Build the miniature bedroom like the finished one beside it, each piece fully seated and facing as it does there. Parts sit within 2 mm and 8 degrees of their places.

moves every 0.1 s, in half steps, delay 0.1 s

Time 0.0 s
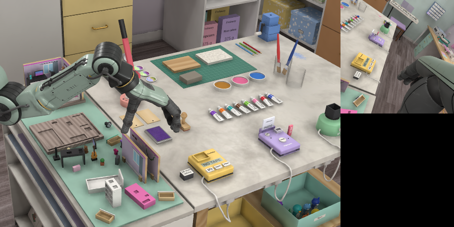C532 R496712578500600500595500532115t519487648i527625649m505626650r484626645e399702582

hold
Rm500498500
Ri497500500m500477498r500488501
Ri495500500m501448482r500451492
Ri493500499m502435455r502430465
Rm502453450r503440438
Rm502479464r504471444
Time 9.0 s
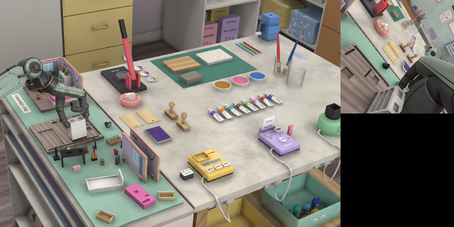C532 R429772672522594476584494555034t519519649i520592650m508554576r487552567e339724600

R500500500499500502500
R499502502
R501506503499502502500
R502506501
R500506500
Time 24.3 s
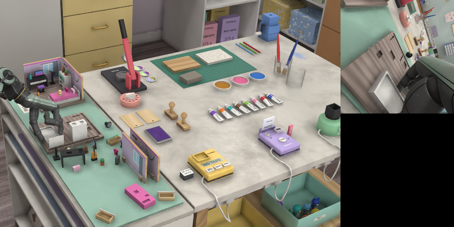C532 R406786669527587458585500553033t519521648i519591650m508554575r486552567e335724594

Rt500499500i500501500
hold
Rt500499500i500501500
Rt500498500i500501500
Rt501494500i501506500m500500501r500500501
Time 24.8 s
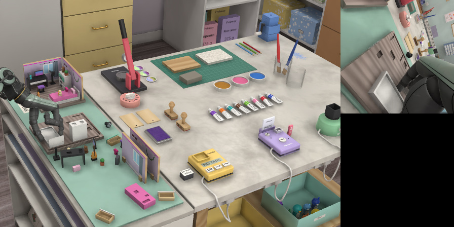C532 R406786669527587458585500553035t519519648i519593650m508554575r486552567e335724595

Rt501492500i501508500m500499506r500498505
Rt501495500i501508500m500498509r500499506
Ri500506500m500498509r500499506
Ri500504500m500500507r501499506
Rt500501500m500501505r501498505
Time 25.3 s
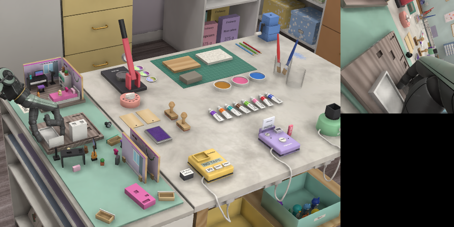C532 R406786669527587458585499553045t520512648i520601650m508552585r486550574e335724594

R501488498i500501500r501498504
R502464492m500500502r500499503
R506444474498506499500i500497500
R511434445496514498500
R519442420495520497500i500497500
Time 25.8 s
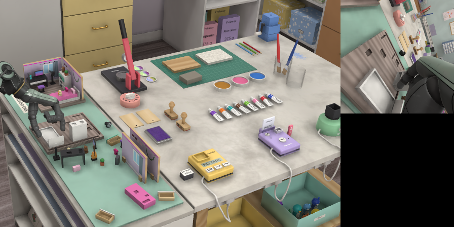C532 R407777665526586457586499551044t520513648i520601650m508552589r487548580e334724592

R528460398492526498500
R535480388492532498500
R541496386491534496500
R547508392488536496500
R552514394488538496500
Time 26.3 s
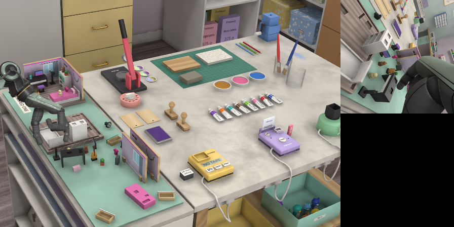C532 R416771633512583445598500522043t520513648i520599650m508552589r487548580e328723587

R558518397488538496500
R563520400487540498500
R569520402487540498500
R574520405487538498500
R579522408488536501500
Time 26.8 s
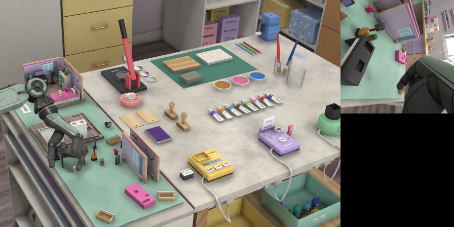C532 R433776605490577437599500484043t520513648i520599650m508552589r487548580e336724597

R584520412490534502500
R588518417491532500500
R590518422491528500500
R587518427493520501500
R583516436496514500500
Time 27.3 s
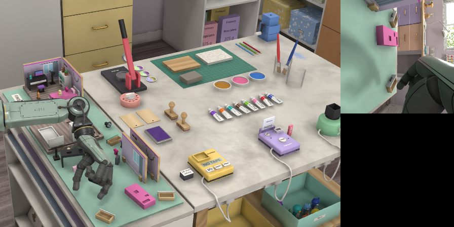C532 R453780584470572437591501458043t520513648i520599650m508552589r487548580e357722605

R571514448496508498500
R551518465499502497500
R530518479
R513510491
hold
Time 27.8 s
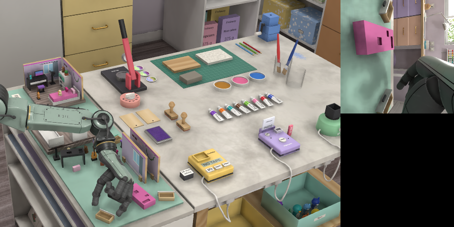C532 R467785573467571437588500453043t520513648i520599650m508552589r487548580e377716605

hold
R499510502
R497522501
R498522499
R500516500500498500500
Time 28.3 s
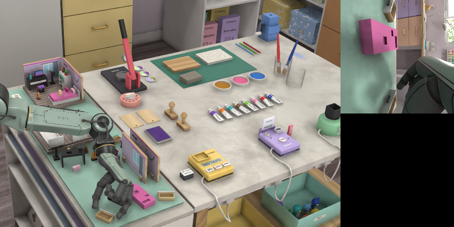C532 R467788573467571437589500454043t520513648i520599650m508552589r487548580e377715605

R502510501
hold
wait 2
Rt500504500i500497500
Rt500505500i500495500
Rt500505500i500495500
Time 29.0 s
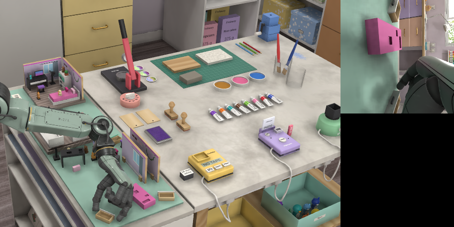C532 R467790573468571437589500454041t520515648i520598650m508552589r487548580e378715606

Rt500504500i500495500
Rt500504500i500495500
Ri500495500
Rt500499500i500499500
Rt500504500i500496500m500500499r500500498
Rt501507499i501493499m500500496r500500496
hold
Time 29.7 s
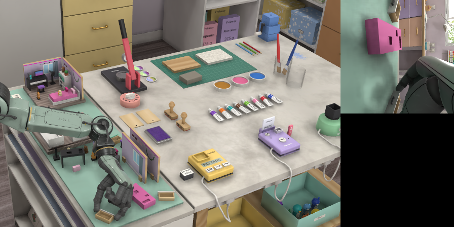C532 R467790573468571437589500454033t519519649i520591650m508552589r487548579e378715606

R500496500t501509499i501492499m500500496r500500496
R500492500m500500496r500500497
R500490500t500508499m500500496r500500497
R500490500m500500496r500501497
R500492500
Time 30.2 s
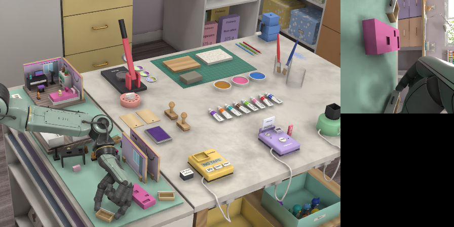C532 R467788573468571437589500455032t520520648i520591650m508552583r487548574e378715605

Rm500500496r500501497
hold
Rm500501497r500501497
hold
R498488504
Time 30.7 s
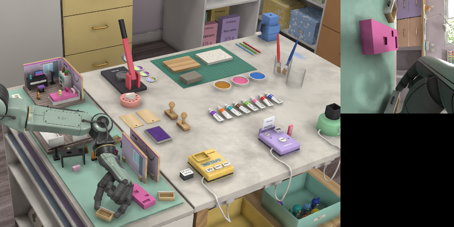C532 R467787573468571437589500454032t520520648i520591650m508553577r487550569e377715605

R496468509m500501499r500501499
R485462535500496500500
R470470574497490501500
R458476602497484501500
R453480613497478501500
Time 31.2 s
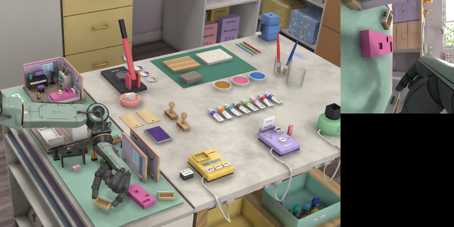C532 R463780585472570435591499459033t520520648i520591650m508554576r487551568e368719608

R449482616497472501500
R449482616496470503500
R450482614496468503500
R450482614496466503500
R450484614497464501500
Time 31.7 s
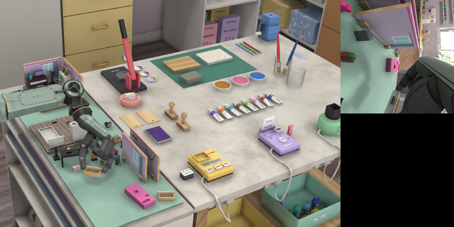C532 R451775613489568428599499484033t520520648i520591650m508554576r487551568e356722610

R449484611497464501500
R449482611497464501500
R451482612497464501500
R451482612499464502500
R451484612497466501500
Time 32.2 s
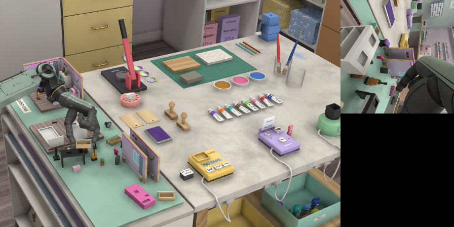C532 R439770644515566426598499519033t520520648i520591650m508554576r487551568e347723611

R451482612497468501500
R451482612497468501500
R452496610500470500500
R455520605500474500500
R467548580500480500500
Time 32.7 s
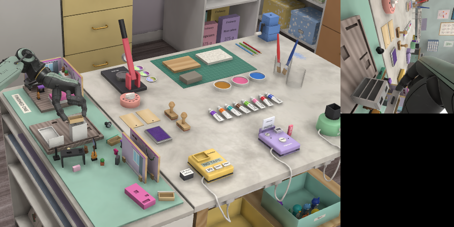C532 R425766678539564433587499550033t520520648i520591650m508554576r487551568e345721620

R484576541500486500500
R495582511
R500564500502496501500
R502542496
R504522491
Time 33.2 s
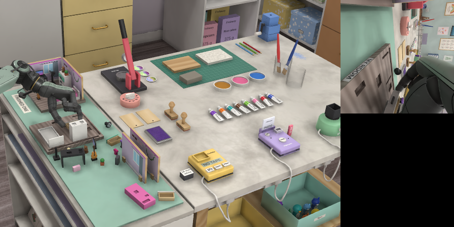C532 R422783686545563436582500557033t520520648i520591650m508554576r487551568e346720625

R507510490
R506504487
R504500491
hold
hold
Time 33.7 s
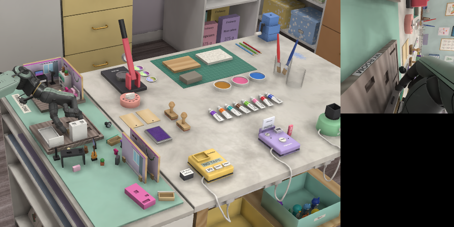C532 R423786683545563437582499558033t520520648i520591650m508554576r487551568e346721623

hold
R502500496
R504500491499500502500
R504500491
R503500495
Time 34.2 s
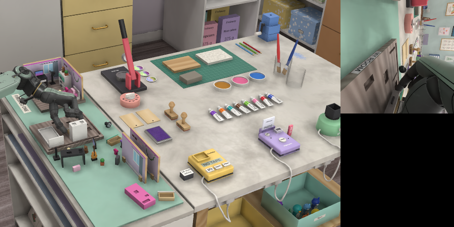C532 R424786682545563437582500558033t520520648i520591650m508554576r487551568e346721622

R500502496502500501500
R500502496
R503500495505502503500
R505496494509504504500
Rt500508500i500492499
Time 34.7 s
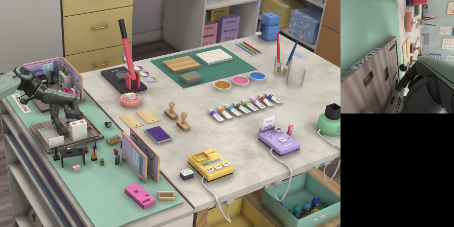C532 R425786681543566438582500557032t520521648i520590650m508554576r487551568e346721620

R501498498
R500498500500500500500
hold
hold
R499500502
